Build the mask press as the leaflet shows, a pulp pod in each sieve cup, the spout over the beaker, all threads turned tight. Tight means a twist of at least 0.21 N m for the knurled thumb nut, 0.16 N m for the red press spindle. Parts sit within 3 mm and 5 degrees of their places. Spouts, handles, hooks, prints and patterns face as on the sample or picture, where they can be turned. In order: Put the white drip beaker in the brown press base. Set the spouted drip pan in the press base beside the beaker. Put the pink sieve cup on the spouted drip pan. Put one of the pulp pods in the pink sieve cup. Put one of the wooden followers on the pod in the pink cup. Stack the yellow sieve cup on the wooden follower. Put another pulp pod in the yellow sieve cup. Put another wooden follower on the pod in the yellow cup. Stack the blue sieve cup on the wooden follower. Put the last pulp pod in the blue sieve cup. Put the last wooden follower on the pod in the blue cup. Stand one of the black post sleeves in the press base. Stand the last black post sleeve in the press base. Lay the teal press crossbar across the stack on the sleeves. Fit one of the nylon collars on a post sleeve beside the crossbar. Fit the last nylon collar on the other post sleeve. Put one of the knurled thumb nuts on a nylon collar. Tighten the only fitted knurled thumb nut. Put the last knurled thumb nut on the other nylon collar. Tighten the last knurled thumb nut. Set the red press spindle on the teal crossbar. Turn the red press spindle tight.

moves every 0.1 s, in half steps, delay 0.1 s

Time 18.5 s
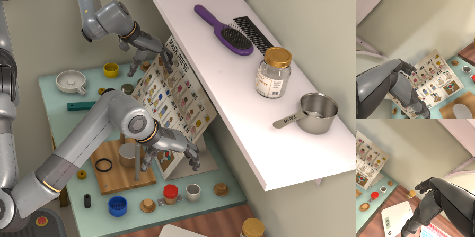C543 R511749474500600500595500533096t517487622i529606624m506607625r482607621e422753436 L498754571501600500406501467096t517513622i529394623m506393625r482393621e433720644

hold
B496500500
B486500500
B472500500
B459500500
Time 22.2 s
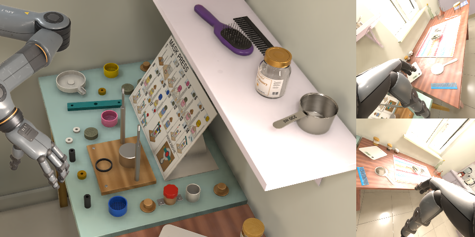C543 R384749382500600500594499466096t517487622i529606623m506607625r482607621e290753409 L435753466501600500406501534096t517513622i529394623m506393625r482393621e431720563

B526501552
L507502502 B531502561
R503500505 B536502567
R503500504 L503500504 B538502573
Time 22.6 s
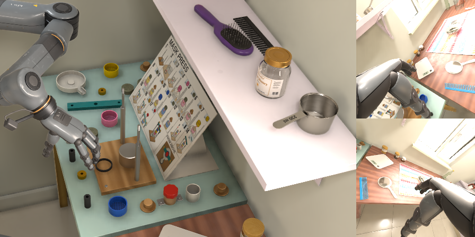C543 R419749391500600500598500481096t517487622i529606623m506607625r482607621e317753403 L455753482501600500402501518096t517513622i529394623m506393625r482393621e434720576

B540503576
B541503579
B541503578
L500500504 B539503573
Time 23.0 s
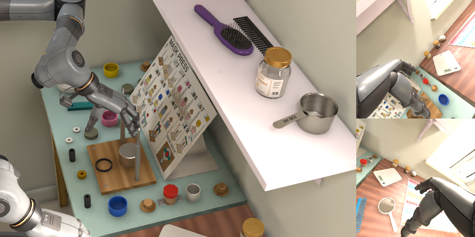C543 R463749414500600500600500504096t517487622i529606623m506607625r482607621e361753402 L478754510501600500400501496096t517513622i529394623m506393625r482393621e436720596

B536503569
B532502561
B527502551
R494498498 L495498496 B522501541
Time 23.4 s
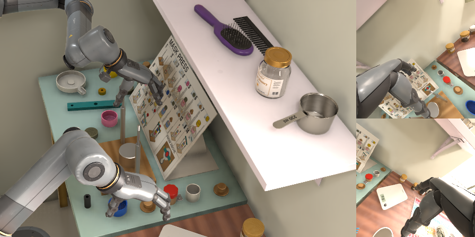C543 R497749441500600500597500524096t517487622i529606623m506607625r482607621e401753409 L492754539500600500403500476096t517513622i529394623m506393625r482393621e434720616

B517501530
R495498496 B510501517
L497498497
R494500493
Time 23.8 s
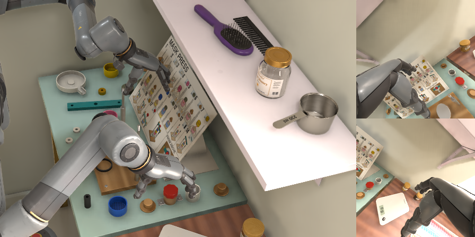C543 R509749454500600499595500532096t517487622i529606623m506607625r482607621e418753415 L497754551500600500405500468096t517513622i529394623m506393625r482393621e432720624

R493498495 L496496494
hold
hold
hold
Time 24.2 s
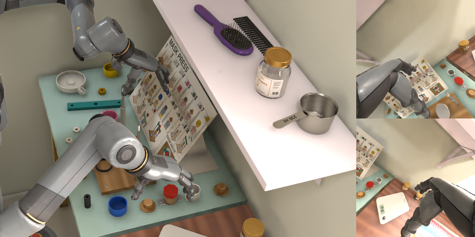C543 R507749452500600500595500531096t517487622i529606623m506607625r482607621e418753415 L496753549501600500405501468096t517513622i529394623m506393625r482393621e432720623

hold
hold
hold
hold
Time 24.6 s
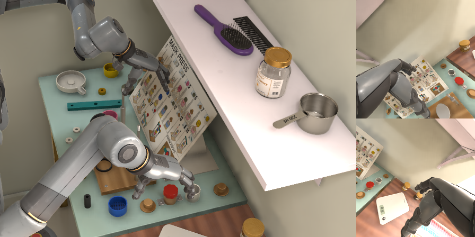C543 R508749453500600500595500531096t517487622i529606623m506607625r482607621e418753415 L496753550501600500405501468096t517513622i529394623m506393625r482393621e432720624

B500500500
Rr500497501
Rr502477499
Rr505443481
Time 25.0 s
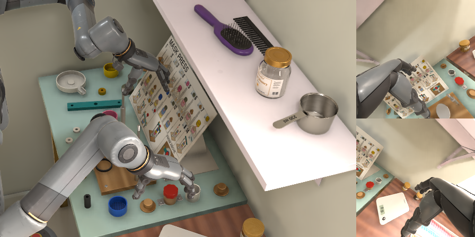C543 R508749453500600500595500531096t517487622i529606623m506607625r482605622e418753416 L496754550501600500405501468096t517513622i529394623m506393625r482393621e432720624

Rr505439456
Rr503459450
hold
hold
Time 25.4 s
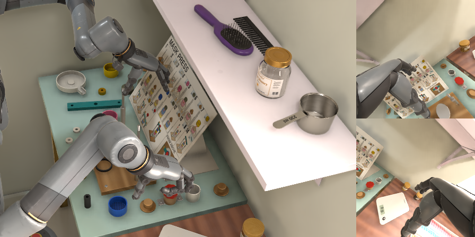C543 R508749453500600500595500531096t517487622i529606623m506607625r487540577e418753416 L496753550501600500405501468096t517513622i529394623m506393625r482393621e432720624

Rr500500494
R499496502t500504501i500497501m500496500
R502488505500498500500t500509502i499491501m500491500
R507490516500494500500t500511501i499489501m500488500
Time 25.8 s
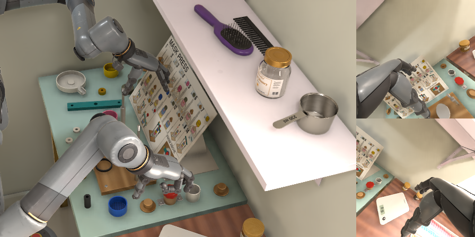C543 R508749453500600500595500532096t517489622i529604624m506605625r487540568e418753415 L496753550501600500405501468096t517513622i529394623m506393625r482393621e432720624

R516522536500484500500t500512501i499488500m500488500
R522554558500474500500t500512500i499489500m500488500
R526572569500470500500t500512500i499489500m500488500
R528578571500470500500t500506500i500497500m500497500r500500499
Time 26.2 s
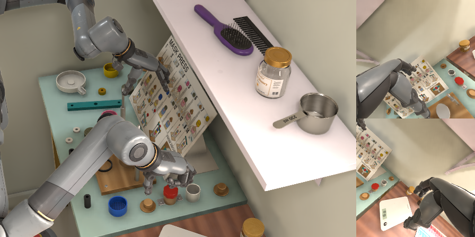C543 R511753460500600500591500542073t517502624i528591625m506592625r487540567e421752416 L496753550501600500405501468096t517513622i529394623m506393625r482393621e432720624

R529578572502470501500t500501500m500499500
R529578572503468499500t500501500i500499500m500499500
R529578574501468498500t500515499i499491500m500491499r500500499
R527578573501468498500t500502500i500497500m500497500r500500501
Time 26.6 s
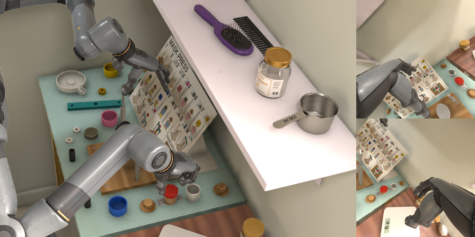C543 R518772477499600500577501564061t517508624i527586625m506586625r487540566e427755420 L496753550501600500405501468096t517513622i529394623m506393625r482393621e432720624

R529578572501468498500t500509500i500495500m500495500r500500499
R529578572501470498500t500495500i500502500m500502500r500500501
R529578574501470498500t500496500m500501500
R529578574501468498500
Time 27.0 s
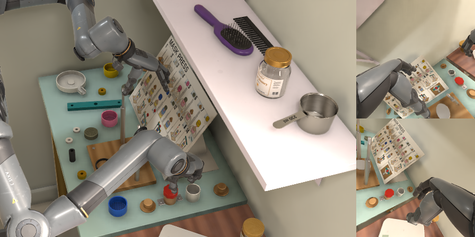C543 R524789493500600499560501580050t517515624i527581625m506582624r487540566e436758427 L496753550501600500405501468096t517513622i529394623m506393625r482393621e432720624

R529578572501468498500
R529578572500468500500
R529578574500468500500
R529576572501470498500
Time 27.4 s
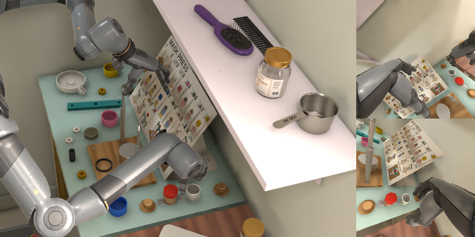C543 R531806508499600499540501592055t517511624i527583625m506583624r487540567e446762439 L496753550501600500405501468096t517513622i529394623m506393625r482393621e432720624

R529574568501472498500
R525566557501476498500
R514554536501484498500
R505540515
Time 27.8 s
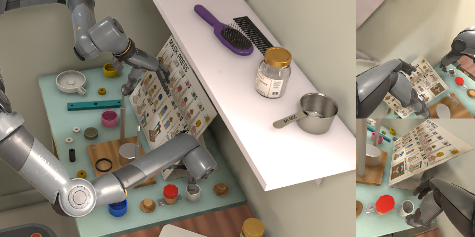C543 R536821522499600500521501598055t517511624i527583625m506583624r487540567e456763455 L496754550501600500405501468096t517513622i529394623m506393625r482393621e432720624

hold
R498504499
hold
R500500500
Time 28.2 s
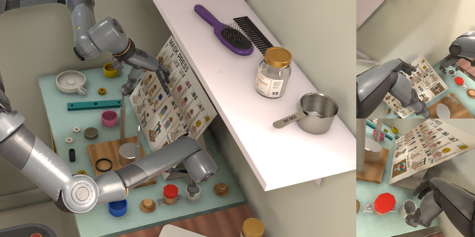C543 R536825522500600500520500598056t517511624i527583625m506583624r487540567e457763459 L496753550501600500405501468096t517513622i529394623m506393625r482393621e432720624

hold
hold
hold
R497510501
R497522503502500501500
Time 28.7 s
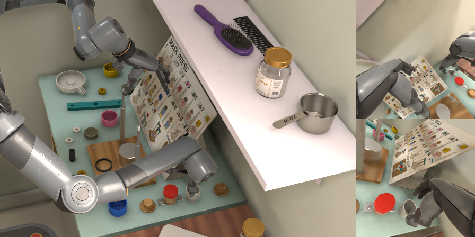C543 R537825522500600500520500598056t517511624i527583625m506583624r487540567e457763459 L496753550501600500405501468096t517513622i529394623m506393625r482393621e432720624

R497530503
R499528502
R500526500
R500522500
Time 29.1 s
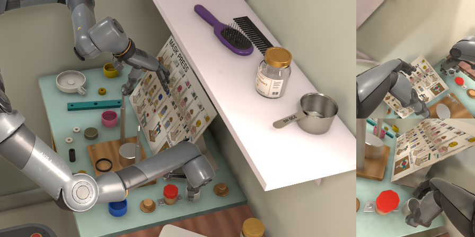C543 R536831523499600501520500598056t517511624i527583625m506583624r487540567e457764461 L496753550501600500405501468096t517513622i529394623m506393625r482393621e432720624

R500514500
hold
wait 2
Rt500506500i500495500m500495500
Rt500511500i499489500m500489500
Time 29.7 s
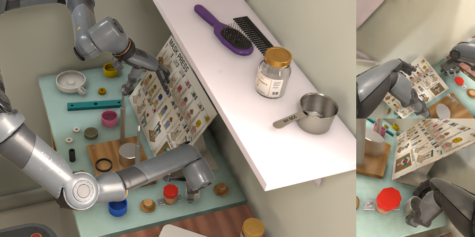C543 R536834523500600501520499598056t517511624i527583625m506583624r487540567e457765462 L496753550501600500405501468096t517513622i529394623m506393625r482393621e432720624

Rt500504500i500499500m500499500r500500499
Ri500499500m500499500
Rt500498500i500496500m500499500
Rt500503500i500495500m500496500
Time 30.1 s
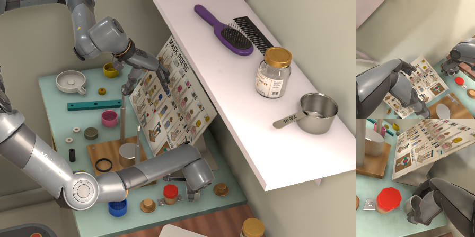C543 R536834523500600501520499598045t517516624i526578625m506578625r487540566e457765462 L496753550501600500405501468096t517513622i529394623m506393625r482393621e432720624

Rt501509499i499494499m500495499r500501498
Rt500501500i500498500m500497500r500500501
Rt500503500i500496500m500499500r500500501
Rt500507499i500494499m500497499r500500499
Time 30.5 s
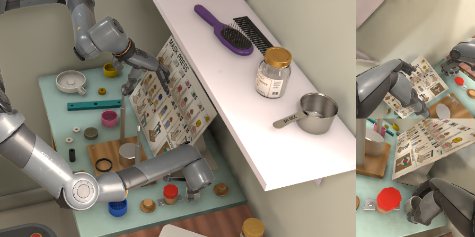C543 R536834523500600501520499598040t517518624i526574625m506575624r487541565e457765462 L496753550501600500405501468096t517513622i529394623m506393625r482393621e432720624

Rt501512498i499493499m500495499r500500497
Rt501512498
R500488500t501513498i499492499m500494499r500500497
R500470500r500500497
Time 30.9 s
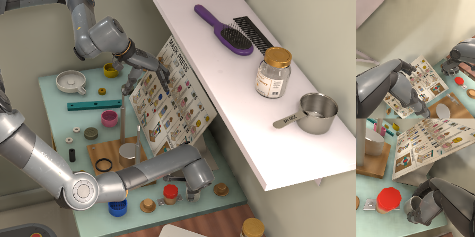C543 R536834523500600501520499598038t517518624i526573625m506574624r487540564e457765462 L496753550501600500405501468096t517513622i529394623m506393625r482393621e432720624

R496446499
R492424499499498502500r500500497
R475422492499496502500
R448440484500494500500
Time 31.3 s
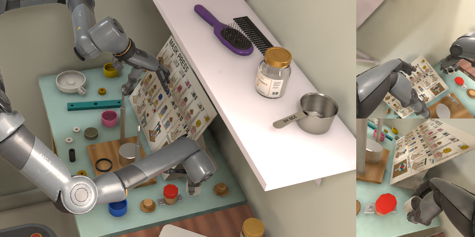C543 R536823523499600500520500598038t517518624i526572625m506573624r487540561e456763458 L496753550501600500405501468096t517513622i529394623m506393625r482393621e432720624

R422464475502490501500r500501498
R405480468501486503500
R396488465501486503500
R393490466499486502500t501512498m500495499r500501499
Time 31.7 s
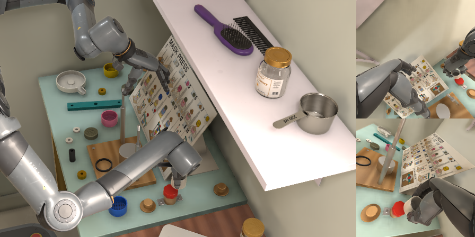C543 R521813518500600500513500599038t517518624i526572625m506573624r487541558e448764444 L496753550501600500405501468096t517513622i529394623m506393625r482393621e432720624

R394490469499486502500
R396492474499486502500
R403496485501486503500
R411500501501484503500
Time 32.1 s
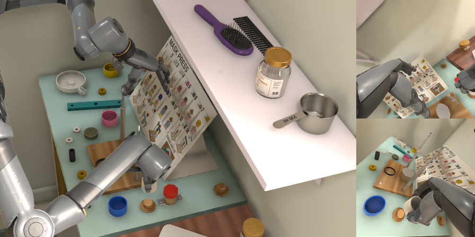C543 R499811511500600500503500600038t517518624i526572625m506573625r487542557e434763430 L496753550501600500405501468096t517513622i529394623m506393625r482393621e432720624

R421506520499482502500
R429510538499482502500
R437514555500484500500
R445520573502482501500
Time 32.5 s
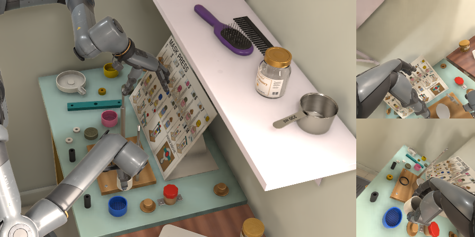C543 R482812515500600500491500600038t517518624i526572625m506573625r487542557e427763427 L496753550501600500405501468096t517513622i529394623m506393625r482393621e432720624

R453522587502482501500
R458526595500482500500t501511498i499493498r500501499
R460524594500482500500e525536566
R466522585500484500500e522532565
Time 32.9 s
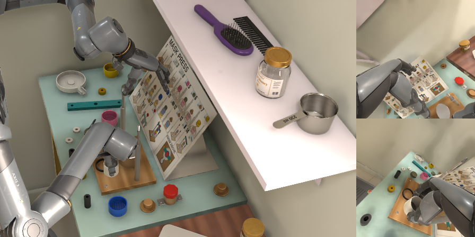C543 R471817532499600500478500598038t517518624i526572625m506573625r487542557e431769436 L496753550501600500405501468096t517513622i529394623m506393625r482393621e432720624

R474522565500488500500t501513498
R483522538500492500500
R491520518
R498522506
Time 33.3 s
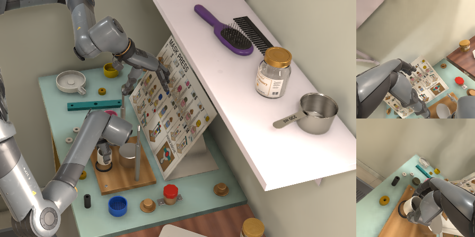C543 R465822547499600499469501595038t517518623i526572625m506573625r486543556e435775447 L496753550501600500405501468096t517513622i529394623m506393625r482393621e432720624

R499518502503500499500
hold
hold
hold
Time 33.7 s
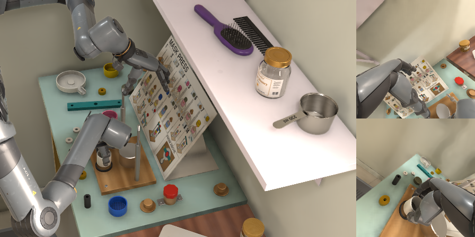C543 R465825548499600500468500595038t517518623i526572625m506573625r486543556e434775448 L496753550501600500405501468096t517513622i529394623m506393625r482393621e432720624

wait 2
R501502498501500498500
R501504498501500496500
R498506499501500496500
R498506499503500497500
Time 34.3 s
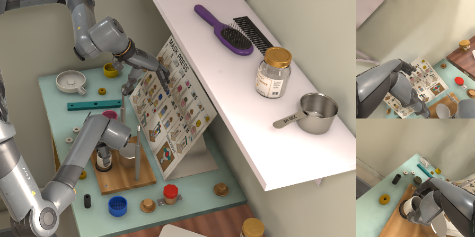C543 R465826547501600501468500595038t517518623i526572625m506573625r486543556e434775447 L496753550501600500405501468096t517513622i529394623m506393625r482393621e432720624

R501508498
R503510499501500498500
R502508501
R501504503
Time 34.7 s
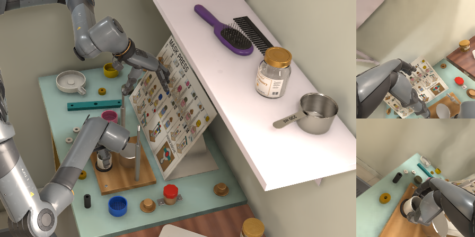C543 R465827547502600502468499595038t517518623i526572625m506573625r486543556e433775447 L496753550501600500405501468096t517513622i529394623m506393625r482393621e432720624

R499504502
R497504501
R498504499
R499504497
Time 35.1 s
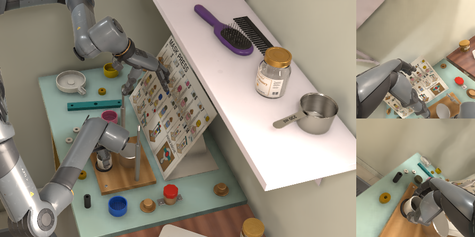C543 R465828547503600502468499595038t517518623i526572625m506573624r486543556e433776447 L496753550501600500405501468096t517513622i529394623m506393625r482393621e432720624

hold
R500504500
R502506501
R503508499
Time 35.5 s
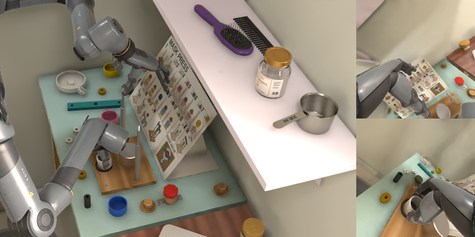C543 R465828547503600502468499595038t517518623i526572625m506573624r486543556e432776447 L496753550501600500405501468096t517513622i529394623m506393625r482393621e432720624

hold
hold
hold
R502500501
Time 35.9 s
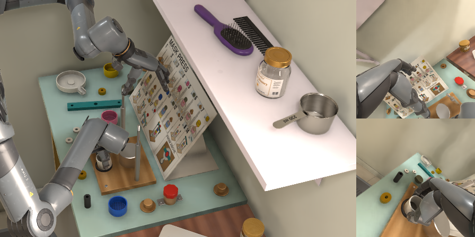C543 R465829547503600502468499595038t517518623i526572625m506573624r486543556e432776447 L496753550501600500405501468096t517513622i529394623m506393625r482393621e432720624

R502494501
R502490501
R500488500
hold
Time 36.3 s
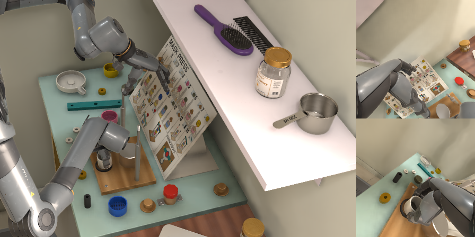C543 R465827547503600502468499595038t517518623i526572625m506573625r486543556e433776447 L496754550501600500405501468096t517513622i529394623m506393625r482393621e432720624

hold
R500498500
hold
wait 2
R500500500499500504500
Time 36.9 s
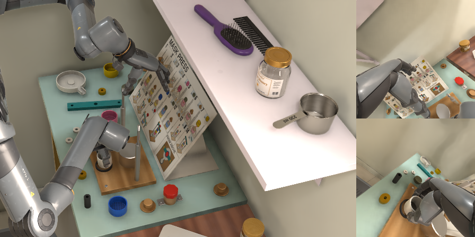C543 R465826547502600502468499595038t517518623i526572625m506573625r486543556e433775447 L496753550501600500405501468096t517513622i529394623m506393625r482393621e432720624

R500500500498500506500
R502500501499500508500
R502502501498500510500
R500506500497500507500
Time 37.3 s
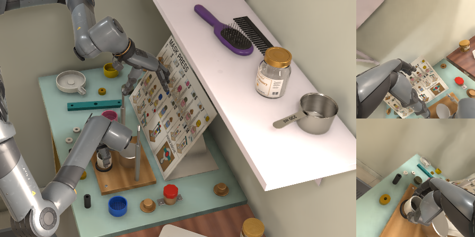C543 R465826547498600501468498595038t517518623i526572625m506573625r486543556e434775447 L496753550501600500405501468096t517513622i529394623m506393625r482393621e432720624

R500510500
R500510500
R502504501
R500500500
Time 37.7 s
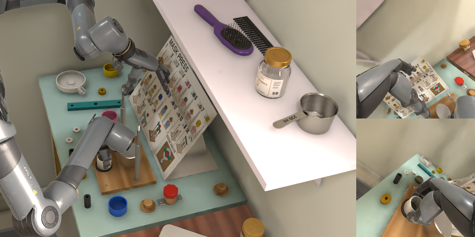C543 R465828547495600500468499595038t517518623i526572625m506573625r486543556e435775449 L496753550501600500405501468096t517513622i529394623m506393625r482393621e432720624

R497500501
R498502499
R499502497
R501502496
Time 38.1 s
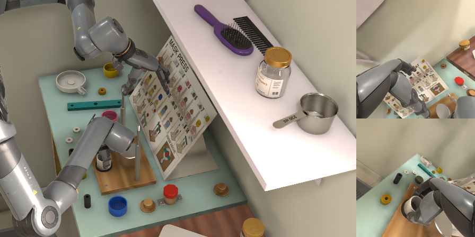C543 R465828547495600500468499595038t517518623i526572625m506573625r486543556e435775449 L496753550501600500405501468096t517513622i529394623m506393625r482393621e432720624

R502502501t502513498m500494498
hold
R500504500
R500504500
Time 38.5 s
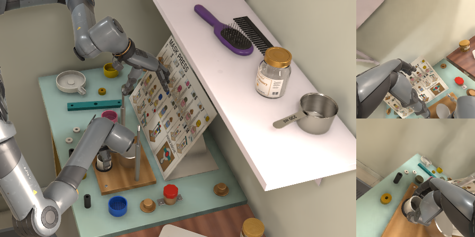C543 R465829547495600500468499595038t517518623i526572625m506573624r486543556e435775449 L496753550501600500405501468096t517513622i529394623m506393625r482393621e432720624

hold
hold
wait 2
L501500498498502499500e497512501
L503498497494502498500e496526500
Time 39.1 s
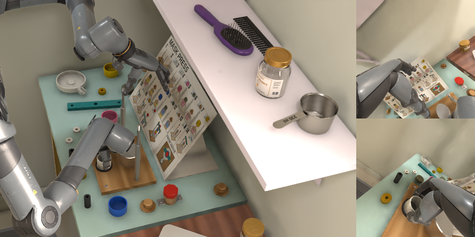C543 R465829547495600500468499595038t517518623i526572625m506573624r486543556e435775449 L496753550501600500405501468096t517513622i529394623m506393625r482393621e432720624

L506498496491502496500e491542501
L509498499490502494500e490550498
L509498504488500493500e484564498
Rt500513498 L512498513485498490500e475576497
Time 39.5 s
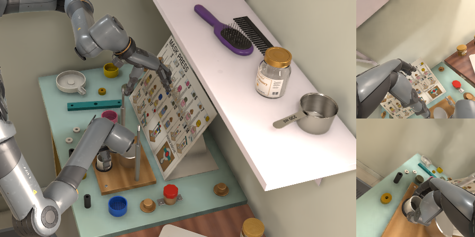C543 R465829547495600500468499595038t517518623i526572625m506573624r486543556e435775449 L497753549503600494405502470096t517513622i529394623m506393625r482393621e430728623

L515498527485494490500e467582496
L513502542485490490500e461588491
L515506560485486490500e451592487
L512514578487480490500e442594483
